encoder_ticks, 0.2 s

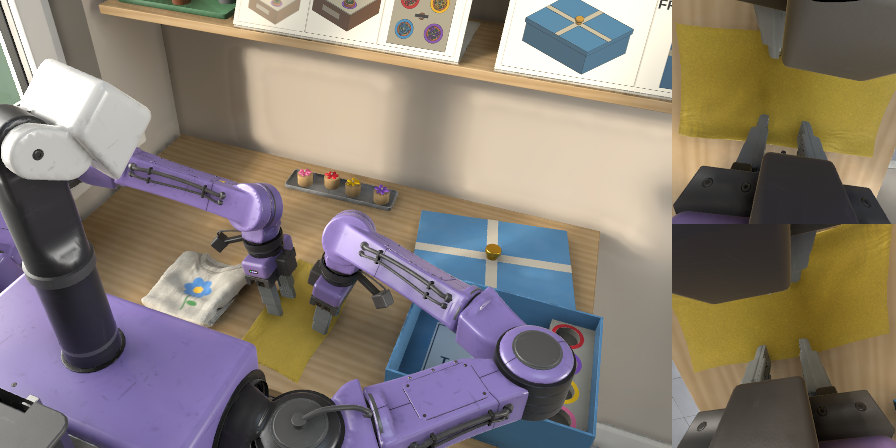R joints 94 55 86 122 -56 -94 8, 418 -129 23, 1 19 -98, 100 -6 0, 38. L joints 107 21 74 104 -52 -79 8, 424 -35 22, -1 -19 -98, -100 6 0, 38. Torso joints 567. Base. Camera -247 -410 841, 71 28 -64, 38 -93 1
3122,2673,3031,3441,1411,983,2144,38,3261,2284,2894,3234,1460,1153,2136,38,567,0,0,2048

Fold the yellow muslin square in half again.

3111,2673,3025,3441,1392,996,2139,38,3253,2294,2887,3244,1444,1162,2133,38,567,0,0,2048
